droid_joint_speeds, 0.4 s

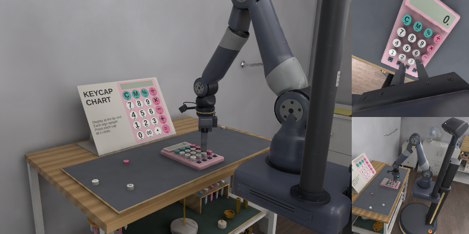R joints -4 34 113 0 33 -40, 399 24 70, 0 0 -100, 70 -71 0, 30. Torso joints 520. Base. Camera -334 840 474, 71 -65 -26, -67 -74 1

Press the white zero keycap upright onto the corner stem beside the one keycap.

[-0.68, 0.06, -0.21, 0.01, 0.15, 0.65, 0.73, 0.000, 0.000, 0.000, 0.000]
